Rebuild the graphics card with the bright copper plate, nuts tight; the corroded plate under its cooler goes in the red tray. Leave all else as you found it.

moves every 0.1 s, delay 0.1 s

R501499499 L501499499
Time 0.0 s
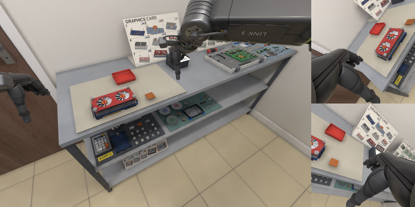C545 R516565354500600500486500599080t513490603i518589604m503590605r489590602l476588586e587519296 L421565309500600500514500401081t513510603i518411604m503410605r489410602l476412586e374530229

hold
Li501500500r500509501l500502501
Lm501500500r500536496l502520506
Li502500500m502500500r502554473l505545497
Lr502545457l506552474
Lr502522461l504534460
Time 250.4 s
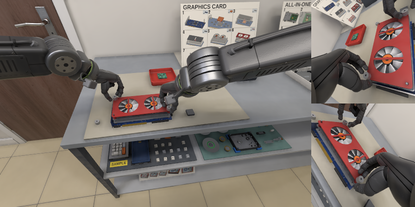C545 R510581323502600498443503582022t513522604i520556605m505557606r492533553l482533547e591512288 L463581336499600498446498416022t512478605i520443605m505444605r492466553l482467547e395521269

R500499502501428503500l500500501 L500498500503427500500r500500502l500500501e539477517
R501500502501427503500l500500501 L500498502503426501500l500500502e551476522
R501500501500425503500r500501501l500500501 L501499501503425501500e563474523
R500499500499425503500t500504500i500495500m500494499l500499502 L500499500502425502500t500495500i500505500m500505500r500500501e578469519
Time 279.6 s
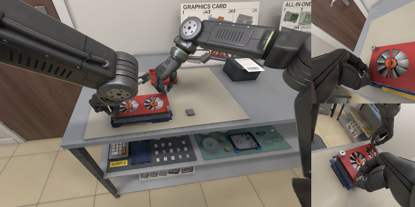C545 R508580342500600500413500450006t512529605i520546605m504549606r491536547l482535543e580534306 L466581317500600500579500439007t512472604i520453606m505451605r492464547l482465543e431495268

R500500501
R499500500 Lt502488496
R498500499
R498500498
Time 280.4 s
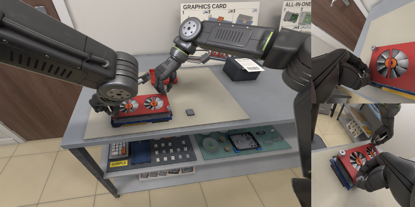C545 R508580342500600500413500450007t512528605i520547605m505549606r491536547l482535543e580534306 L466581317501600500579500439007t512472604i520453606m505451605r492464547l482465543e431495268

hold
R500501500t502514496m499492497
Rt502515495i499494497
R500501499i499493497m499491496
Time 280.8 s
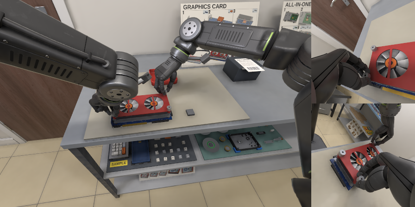C545 R508580342500600500413500450007t511529605i519547606m506550605r491536547l482535543e580534306 L466581317501600500579500439007t512472604i520453606m505451605r492464547l482465543e431495269

Rt503515495 Li498508497
R500501499 Lm500506497
hold
hold
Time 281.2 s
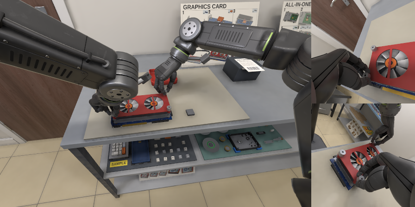C545 R508581343500600500413500450006t512529605i520547605m505550605r491536547l482535543e580535306 L466581317500600500579500439007t512472604i521453606m505451605r492464547l482465543e431495269

R500499499500492500500
R500497499500487500500
R500495499500490500500
R500492499500499500500e497496500 Lt502490497i498507498m500504498
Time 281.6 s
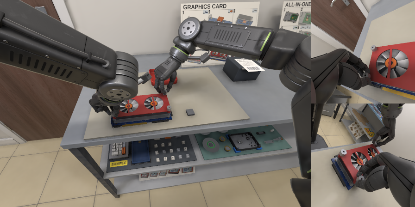C545 R508580343500600499417499445006t512529605i520547605m505550605r491536547l482535543e579535307 L466581317500600500579500439007t512472604i521453606m505452605r492464547l482465543e431495269

R500490498501507500500e503492497
R500490499501510500500t501511496i499495498m500493497e505490495
R500492499500508500500e503494497
Re501498499
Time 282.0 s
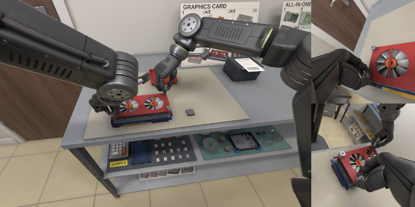C545 R508578343500600500415500447007t512529605i520547605m505549605r491536547l482535543e579533306 L466581317500600500579500439008t512472604i520453606m505451605r492464547l482465543e431495268

Rt501511497
hold
hold
R499503498
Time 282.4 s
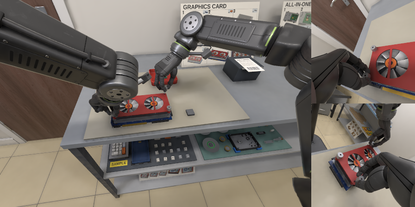C545 R508577343500600500413499450007t512528605i520547605m505549605r491536547l482535543e580532305 L466581317501600500579500439008t512472604i520453606m505451605r492464547l482465543e431495268

R499507498
R499508498
R500506499
R500504499
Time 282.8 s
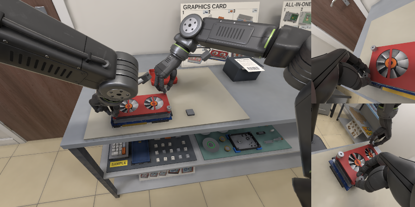C545 R508579342500600499413499450007t512528605i520547605m505549605r491536547l482535543e580533306 L466581317500600500579500439008t512472604i520453606m505451605r492464547l482465543e431495268

R500503499
R500502498
hold
R501500499
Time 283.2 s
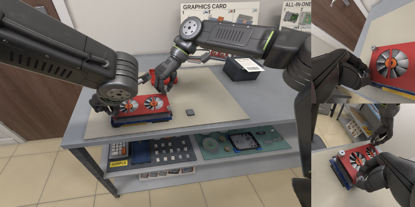C545 R508580342500600500413499450007t512528605i520547605m505549605r491536547l482535543e580534306 L466581317500600500579500439008t512472604i520453606m505451605r492464547l482465543e431495268

hold
R500500500
R499500500
R498500499
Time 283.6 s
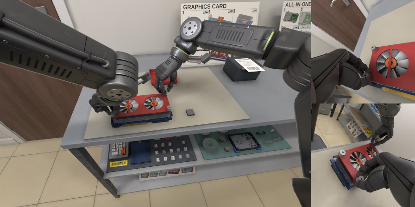C545 R508580343500600500413499450007t512528605i520547605m505549605r491536547l482535543e580534306 L466581317500600500579500439008t512472604i520453606m505451605r492464547l482465543e431495268

R497500498
R498500497
R500500497
R502500498
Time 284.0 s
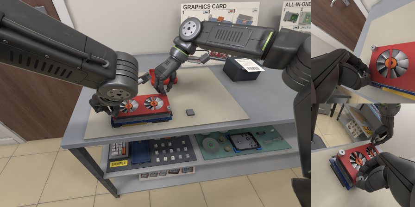C545 R507580342500600499413499450007t512528605i520547605m505549605r491536547l482535543e580534306 L466581317500600500579500439008t512472604i520453606m505451605r492464547l482465543e431495268

hold
R501500500
Rt501513496
R500501500t502514496m500492497
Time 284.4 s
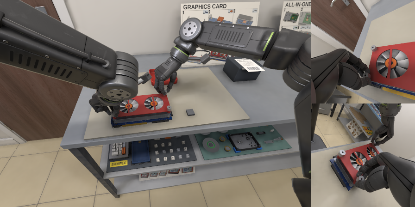C545 R508581342500600500413499450007t512528605i520547605m505550605r491536547l482535543e580534306 L466581317501600500579500439008t512472604i520453606m505451605r492464547l482465543e431495268

Rt502515495i498494498m500491496
R500501499i498493498
hold
R500501499m499492496 Lt502489497i498508497m500505498
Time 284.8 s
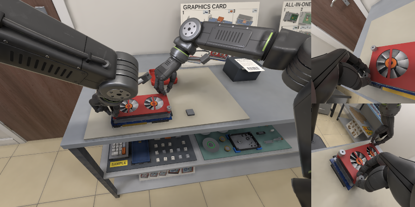C545 R508581343500600500413499450007t513529605i520547605m506550605r491536547l482535543e580535306 L466581317501600500579500439008t512472604i520453606m505451605r492464547l482465543e431495269

hold
R500501499 Li498509497
hold
R500501499 Lt502488496
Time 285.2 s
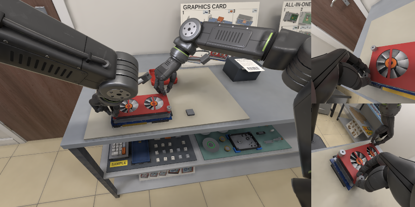C545 R508581343500600500413499450006t513529605i520547605m505550605r491536547l482535543e580535306 L466581317500600500579500439007t512472604i520453606m505451605r492464547l482465543e431495269

Lm500506497
R500501499500508499500 L500499499500508500500t502487496
R500501499500523499500e515492490 L500499499500523500500
R500500499501540499500 L500499499500539500500
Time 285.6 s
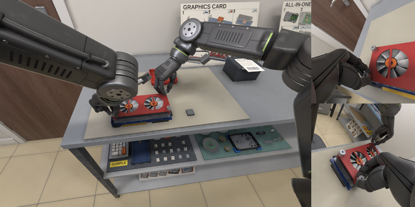C545 R508581342500600499412500452006t513529605i520547605m505550605r491536547l482535543e580535306 L466581317500600500578500437007t512472604i521454606m505451605r492464547l482465543e431495268

R500499498501554500500t501514495i498492497m500490496e527475476 L500500499500553500500t502489497i498507497m499505498e444517491
R499499498501562501500 L501500499500562500500t502487496i498508497e430529491
R500499499500565501500m499491497e514461473 L500500499500565500500t502486495i498509496m500506497e423541489
R499499499500566502500e500456475 L500499499501566499500
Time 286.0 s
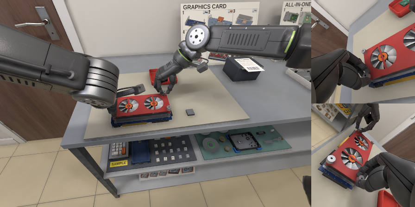C545 R507581343502600500400502502007t512530605i520547606m506550605r491536547l482535543e588527300 L466581317500600499537499407007t512472605i521454606m505452605r492464547l482465543e416499266

R499499499501565502500 L500500499501565499500e437549486
R499499498501564502500m500490496e467445479 L500499499501564499500
R500499498501564501500e467463490 L500499499501565499500
R500499499501566501500e473489506 L500499499501567499500
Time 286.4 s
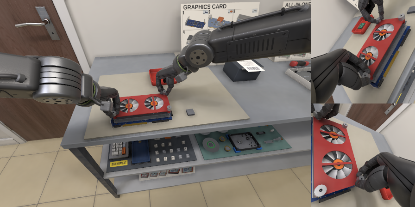C545 R507581343502600499427502568006t512529605i520547605m505549606r491536547l482535543e584511292 L466581317499600498465498406007t511472604i522455606m506451605r492464547l482465543e395513261

R500499500502569501500i498493497m500491496e472504518 L500499500501568498500
R500498501502570501500 L500499500501569497500t504487496m499508497
R500499501502570500500e445493514 L500499500500569497500
R500499500501568499500e432483504 L501499499500568497500
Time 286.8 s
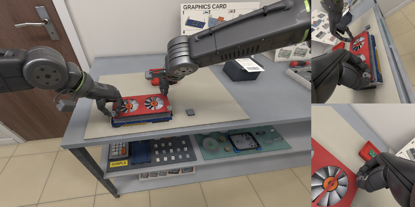C545 R507581343500600498493501600007t512529605i520547605m506550606r491536547l482535543e575508294 L466581317497600499411497455007t512472604i522454606m506451605r492464547l482465543e388526263

R500499500501564499500e432485500 L501499499499564497500
R500499499501554499500t501510497i499496498m499494497 L501499498499555498500t500492498i497506498m500504498e523515532
R500498499501536499500t501503500i500499500m500499500 L502499498499537499500t500498500i499502500m500501500
Rt501500500i500501500m500501500 Lt500501500i500499500m500499500
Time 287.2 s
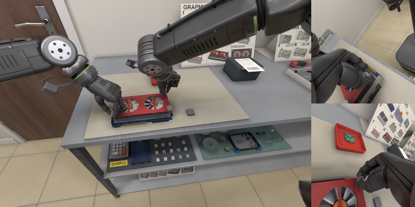C545 R507581343499600500560501580007t511528605i520546605m506549606r491536547l482535543e555504295 L466581317499600500403499524006t514471604i522453606m505451605r492464547l482465543e392536273

Rt501499500i500502500m500502500 L501499498500507500500t500501500m500498500
R500499498500495500500t501499499i500503500m500502499 L501500499500495500500t500501499i500498499m500497499
R501500499500473500500t501498499i500503500m500502499 L500500499500473500500t500502500i500497500m500497500e487494484
R502500499500451500500t501494499i500508500m500506499r500500501l500500501 L500500499500451500500t499506499i500491499m500494500r500500501l500500501
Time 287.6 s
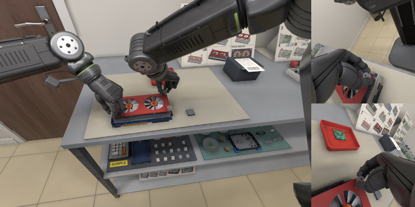C545 R507581343500600500571500570011t512526605i520549605m506552606r491536547l482535543e551504295 L466581317500600500408500539011t514474605i522452606m505450605r492464547l482465543e394536276

R502499497500436500500t501495500r500500503l501497503e564512499 L501499499500436500500t499505500i499491500r500500503l501502502e479477464
R501499497500430501500t500497500m499503500r500498505l500499503e578530504 L502498499500430499500t499502500i499494500r500501503l500502504
R502499497500429501500r500499503l501498505 L502498499501429499500i499498500r500502506l500501503
R503499499501430501500r500498505 L502498499501431498500t499499500i499500500l500500502
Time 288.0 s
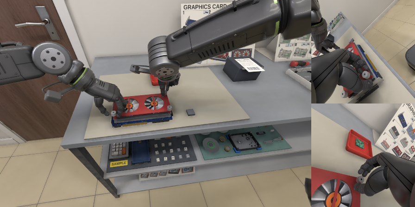C545 R507581343501600499518501598023t513521604i520556605m506557605r491536550l482533545e568506295 L466582317498600499402498478023t513479604i521443606m505444605r492464549l482467545e388530266

R503499499501431501500t500501500r500499504l500499503 L501498497501432498500r500500503l500499503e517454484
R502499500501432501500r500499503 L501498497501433498500r500500502e520469499
R501499501501431502500l500500501e536552507 L501497499502431499500l500500501
R501499502501429502500r500500501 L501498501503428500500l500500501
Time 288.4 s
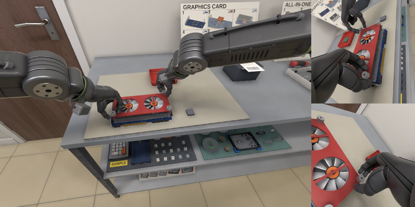C545 R507581342502600498444503583022t512522604i520557605m505557605r492534555l482533549e587518295 L465582316499600497445497417022t513478604i520443606m505444605r492465554l482466548e392516260

R502499502500427503500l501500501 L501497502503426501500r500501501
R502499501500425503500t500501500i500499500m500499500 L501498501503425501500t500499500i500503500m500501500l501501501e570462525
R500498499499424503500t500505500i500496500m500496500 L501498500502425501500t500495500i500506500m500505500l501501501e585457517
R499498498499425504500m500496500e461525528 L500498499502426502500i500506500e592458508
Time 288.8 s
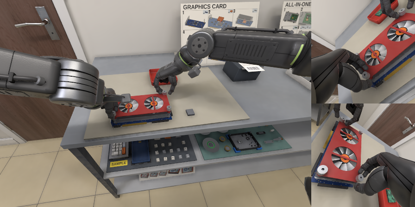C545 R508582343503600500402503518022t512522604i520557605m505557605r492534556l482533550e591534300 L466582317501600498522498403021t513478604i520443606m505444605r492466555l482467549e406506267

R498498498499443504500i500496500m500496500 L499498499502444502500i500506500m500505500
R498499498499466503500t500504500i500501500m500495500e475502512 L500497499502466502500t500496500i500506500m500505500e544486501
R498499498t500504500i500501500m500501500 Lt500496500i500506500m500505500
Rt500504500m500501500 L499499498500495501500t500496500i500507500m501500500
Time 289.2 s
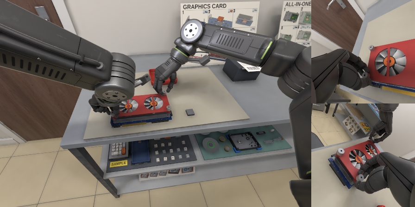C545 R507581343500600500412500453013t513527604i520553605m505552605r492534556l482533550e581540307 L466581317501600500577499437011t513473604i520451606m505449606r492467556l482467550e429496269

Rt500501500i500499500m500499500 L500499498500500501500t501496498i499503498m500503498
R500499498500502500500t501505498i500497499m500496499r500500499l500500499 L500500498500502500500t501491497i498505497m500505497r500500498l500500498
R499499499500514500500t501510496i499495498m500494498r500500497l500500498 L500500499500514500500t501490497i498505497m500507497
R500499498500529500500t501511496i499495499m500494498 L499499499500528500500t501492498m500506498r500500497l501500498
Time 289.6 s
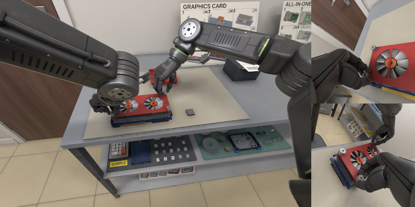C545 R507581343500600500414500449011t512529605i520554605m505552605r492534556l482533550e580539307 L466581317500600500580500440008t513472604i521452606m505449606r492467555l482467550e431495268

R500499498500545500500l501500498 L499499499500545500500l501500498
R499498498500557500500r500500498l501501498 L499499498500557500500t501491497r500500498e437521491
R499498499500564500500t502511496i499495498m499493497r500500498 L500499498500564500500t500489496r500500498l500500498
R499498499500567501500r500500498l500500498 L500499498500567499500t500488496i498506498m500506497r500500498l500500498e424540486
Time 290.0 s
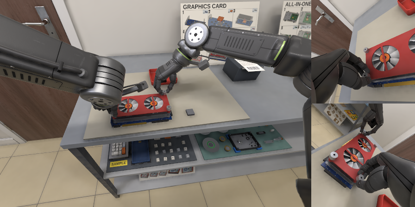C545 R508581343501600500401501489008t512530604i520552605m506551605r492534553l483533547e588536302 L466581317500600499548499413008t514472604i520453605m505450605r492467553l483467547e420497266

R499498498501568502500t502512496r500500498l500500498 L500498499501569499500r500500498e428548485
R499498498501568502500m500495498r500500498 L499499499501569499500r500500498l500500498e435554486
R499498498501568502500e480462492 L499499499501569499500r500500498l500499498
R499498499501569502500r500501498l500501498 L499499500501569498500m499507497r500499498
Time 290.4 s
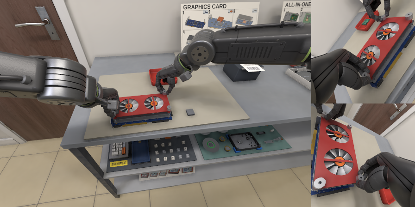C545 R508582343502600499420502561008t512530604i519551604m505549604r492534550l482533545e591523295 L466581317499600498475498403007t513471604i520453606m506450605r492467550l482467545e397511262

R499498500502570501500 L499498500502569498500
R499498500502570500500 L499498501501569497500
R499498500502570500500e439475509 L499499501501569497500
R500499500501570499500r500501499l500501499e426468501 L500499500500569497500t499489496r500499499l500499499
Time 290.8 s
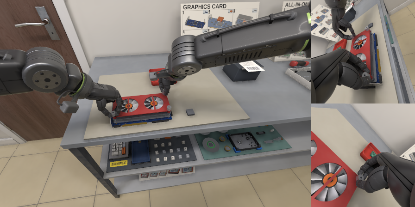C545 R508581343500600498485502599008t512530604i519551604m505550605r492534548l482534543e580514296 L466581317497600499415497448007t514471604i520453606m505450605r492466548l482466543e387526262

R500499500501566499500e420466492 L501499500499566497500e518526535
R500498500501561498500t502510496i500496499m500496498l500501500e427476492 L501499499499561497500t498490497m500505498l500499500e524516535
R501498500501544499500t501505499i500499500m500498500l500500501 L502499499499544498500t499496499i500503499m500502499l500500501
R501498500501525499500t500501500i500501500m500501500r500499501 Lt500501500i500499500m500500499r500501501
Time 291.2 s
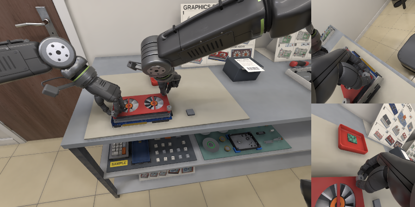C545 R508582343499600499555501583008t512529604i519551604m505549605r492535547l482535542e557504295 L466581317499600500402499519007t514471604i520452606m505450605r492465548l482465543e391535273

Rt501500500i500502500m500502500l500499500 Lt501501500m500499500l500501500
R501499499500502499500t501500499i500503500m500503499 L502499499500502500500t500502500i499498500m500498500
R500499499499483499500t501499499i500504500m500503500 L501499499500483500500t500502500i500497500m500497500
R500499499499460500500t501498499i500504500m500504500e532498495 L501499499500460501500t499504500i500495500m500495500e483489477
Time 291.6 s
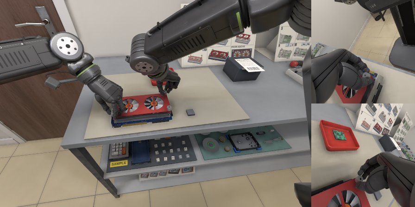C545 R508581343500600501571500570012t511526605i520552604m505551604r492534548l482534543e551503295 L466581317500600500408500539011t515473605i520451606m505449605r492466548l482466543e394536276

R500499498499441500500i500502500e557508499 L501498499500441501500t499505500i500493500m500495500r500500503l501501502
R501498497500431501500t501499500i500499500e576527505 L501497498500432500500t498503500l501501504
R501498497500429501500m500501500 L502496498501430499500r500501503
R502498499501430501500t501498501i500500501m500502501r500500503l501498502 L502497499501431498500i500499499m501500500r499499504
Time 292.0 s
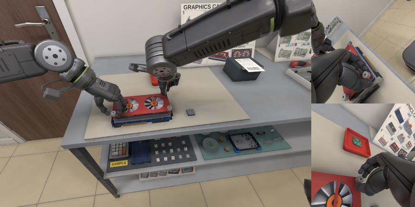C545 R507581343500600499526501597018t512524604i520555604m505555605r492534548l481534543e566505294 L466581317498600500401498486021t514478605i520444606m505444605r492466550l482467545e389531267

R502498499501432501500l501499504 L502497498501432498500l500500501
R501498499501432501500i500502501 L501498498501433498500r500499503l500500501e519463493
R501498500501432502500r500500502l500500502e540548505 L501498498501432499500r500500502l500500501e525472506
R501499501501430502500l500500503 L501498500502429499500l500500501
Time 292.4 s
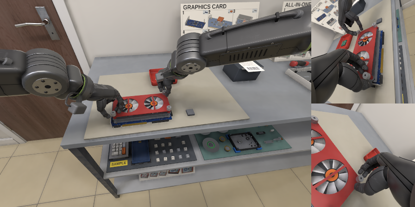C545 R507581342502600498451502587021t512522605i520555605m505556605r492534551l482533546e585516294 L466581316499600498438497421022t513478604i520443605m506444605r492466554l482467547e391516260

R502500502501428502500r500500502 L501498502503427500500l500500501
R502500501500426503500 L501498502503426501500l500500502e565463525
R501500500499425503500t500506500i500495500m500495500r500500503l500500502 L501499500502425502500t500495500i500504500m500505500e582455519
R499500499499424503500 L500500499502425502500e592456512
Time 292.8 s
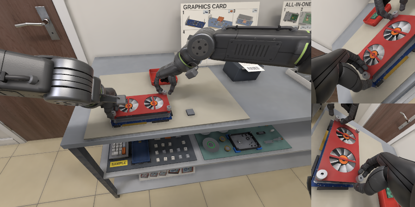C545 R508581343503600500404503527021t512522605i520556605m505556605r492534553l482533549e592532299 L466581317501600497513497401022t513478605i520443605m506444605r492466555l482467549e404507266

R498499498499435504500i500495500m500494500e461519525 L499499499502435502500t500495500m500505500e583466506
R498499498498457503500t500505500i500500499m500499500 L499499499502457502500t500495500i500504500m500501500
Rt500505500e483498507 Lt500496500i500504500
Rt500505500i500501500 Lt499500500
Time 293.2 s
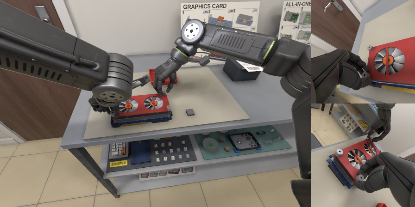C545 R507581343500600500410500456011t513528605i520553606m505552606r492534555l482533550e582540306 L466581317501600499575499434013t513473605i520447605m506448606r492466556l482467550e428496268

Rt500504499i500497500m500496499 Li500504500
Rt501507497i500494499m500493497r500500498l500500498 L499499499t500496499i500501500m500503499
Rt502512495i499492498m500491497l501500498 Lt501491497i499503499m499505498r500500498l500500499
Rt502514495r500500497 Lt501492498i499502499m499504499l501500498
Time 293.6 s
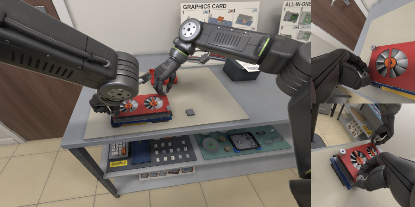C545 R507581343500600499413500450009t512529605i520551605m505551606r492534555l482533550e580539307 L466581317500600500580500440011t512472605i520450606m506448606r492466556l482467550e431495268

Rl501500498 Lt501491498i499503499r500500497
Rt501510497i499497499m499495498r500500498 Lt501491497m500504498l501500498
Rr499500498l500500498 L499499498t501490497i499504498r500500498l501500498
Rr499500498l500500498 Lr500500498
Rr500500498 Lt500490497r500500498l500500498
Lr500500498l500500498
Rr500501498l500501498 Lt500489496i499505498m500505498r500500498
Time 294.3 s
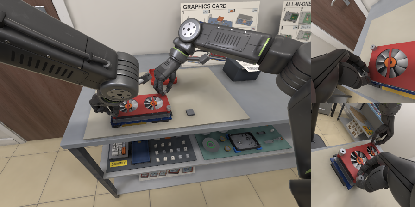C545 R507581343500600499413500450008t512529605i520550605m505551606r492534550l482533546e580539307 L466581317500600500580500439009t513470604i520450605m505449605r492466551l482467546e431495268

Lt500487496m500506498r500500498l500499498
Li499506498r500499498
R500499498501502500500r500501498l500501499 L498499498500502500500
R500499498501514500500 L498499498500514500500r500499499l500499499
R499499498500530500500 L498499499500530500500e477500491
R499499499500546500500 L499499498500546500500e456508490
